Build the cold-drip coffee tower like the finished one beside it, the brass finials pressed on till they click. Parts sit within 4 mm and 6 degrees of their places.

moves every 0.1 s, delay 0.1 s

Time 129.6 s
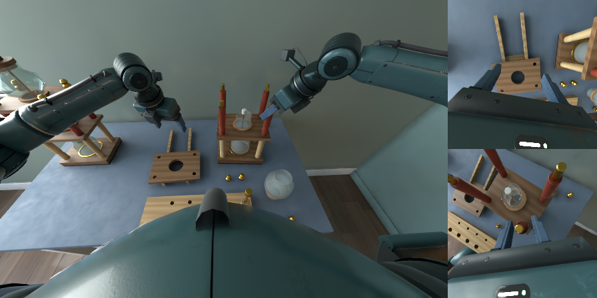C550 R536569349464585538573500569040e619528286 L455587347506596526598499480085e391552288 E497550

R500478500 L474529479500485500500
R500465500 L474532479500485500500
R500458500 L477534481500487500500
R504467501500501500500 L482536485500491500500
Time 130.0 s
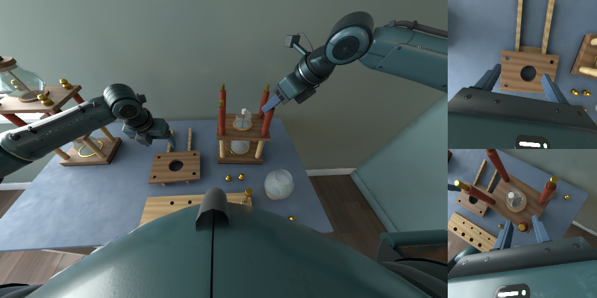C550 R536557349464585538573500569040e618524287 L444601338501596527600499502085e383556277 E497550

R511481502500503500500 L488536489500494500500
R523492505500506500500 L494529494
R534496508500508500500 L498522498
R543499510500511500500e514501480 L500514500
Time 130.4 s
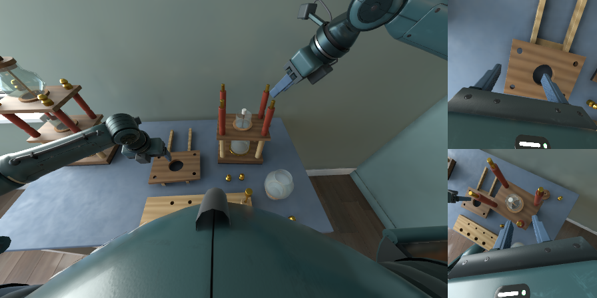C550 R543549350466585540577500564040e621523283 L440614334499596527600499509085e382560272 E497550

R548500512500513500500 L500509500e500500501
R550501513500513500500
R549502513500512499500
R545503512500510499500
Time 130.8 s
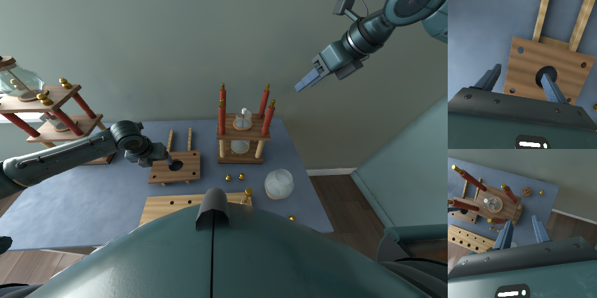C550 R565549355474585546587501549040e626524274 L440617334499596527600499509085e382560273 E497550

R541502511500509500500
R533502508500506500500
R523501505500503500500
R511501503
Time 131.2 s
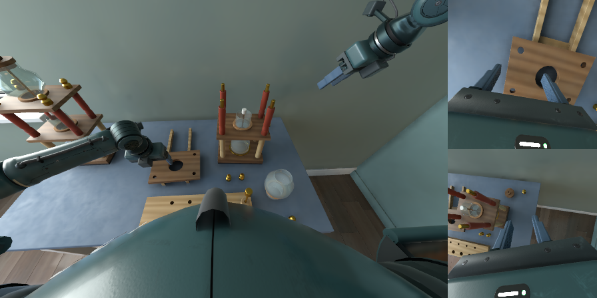C550 R581550359479585548592501539040e629526270 L440617334499596527600499509085e381560273 E497550

R503500501
R500500500
hold
L500502500
L500512500
